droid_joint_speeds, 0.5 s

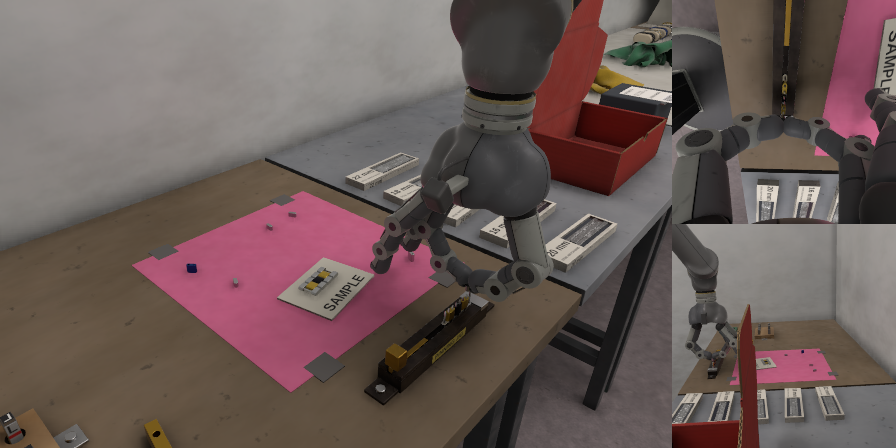R joints -21 19 -4 126 -9 40 14, 462 125 50, 1 0 -100, 99 -15 1, 0, tips 0 -12 159, 30 95 175, 0 8 161, -30 99 175. Torso joints 687. Base. Camera 316 577 379, 50 -71 -49, -82 -58 0

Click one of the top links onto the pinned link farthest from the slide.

[0.00, 0.03, 0.00, 0.00, 0.01, -0.04, 0.01, 1.00, 0.000, 0.000, 0.000, 0.000, 0.000, 0.000, 0.000, 0.000, 0.000, 0.000, 0.000, 0.000, 0.000, 0.000, 0.000, 0.000]
